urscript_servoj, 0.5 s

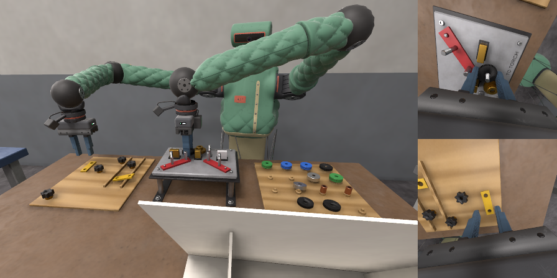R joints 116 66 -118 94 100 -86 12, 780 -546 65, 0 0 -100, 24 -97 0, 32. L joints 118 9 -114 91 -62 71 -10, 750 -159 100, 0 -1 -100, -99 -15 0, 38. Torso joints 533. Camera 1300 44 376, -90 -22 -38, -23 97 -1
servoj([2.0302, 1.1484, -2.0512, 1.6443, 1.7434, -1.4958, 0.2013]) # right
rq_move(181) # right
servoj([2.0533, 0.1552, -1.9943, 1.5866, -1.0809, 1.2476, -0.1730]) # left
rq_move(167) # left
set_torso([0.533])

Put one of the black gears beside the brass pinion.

servoj([2.0484, 0.1540, -1.9966, 1.5863, -1.0847, 1.2449, -0.1723]) # left
rq_move(133) # left
